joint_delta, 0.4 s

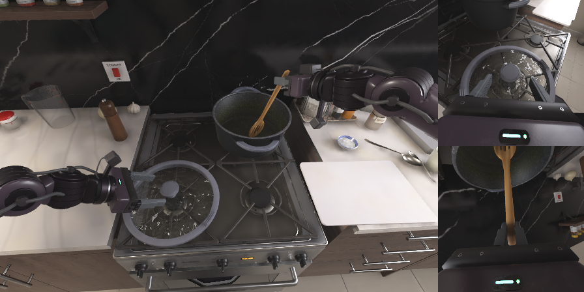R joints 76 62 -69 105 -31 -15 -82, 676 -177 1196, 83 43 -35, -42 90 11, 15. L joints 90 84 -113 124 -25 8 66, 452 179 986, 39 -66 -64, -86 -51 0, 82. Torso joints 775. Base. Head 0 46. Camera 135 0 1487, 70 0 -72, 0 -100 0

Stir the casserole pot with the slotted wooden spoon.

R563485531390435534639485 L501502500502499499500500 B500500500
